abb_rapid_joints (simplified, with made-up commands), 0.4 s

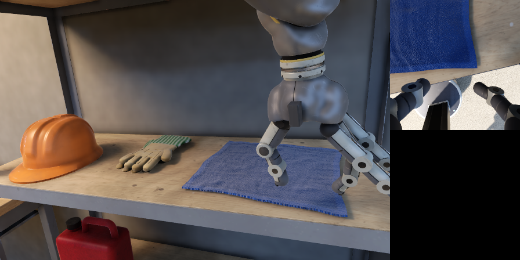R joints 23 8 -4 103 -23 72 59, 511 -245 78, 11 -11 -99, -26 -96 8, 69, tips 0 -52 176, 30 121 161, 0 40 178, -30 121 161. Torso joints 785. Camera 57 -213 299, 90 34 -28, 33 -94 -8
MoveAbsJ [23.3,7.8,-4.0,102.7,-22.6,72.1,58.6], v10, fine, tool0;
g_MoveTo 68.6;
Set_thumb [0.0,-51.9,176.3];
Set_index [30.3,120.6,160.7];
Set_middle [0.0,40.0,178.1];
Set_ring [-30.3,120.6,160.6];
Set_torso [784.6];

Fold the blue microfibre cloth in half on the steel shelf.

MoveAbsJ [20.2,11.0,-7.2,99.9,-22.3,70.8,91.7], v80, fine, tool0;
g_MoveTo 58.0;
Set_thumb [0.0,-44.3,176.3];
Set_index [30.3,124.6,156.7];
Set_middle [0.0,38.4,178.1];
Set_ring [-30.3,124.6,156.7];
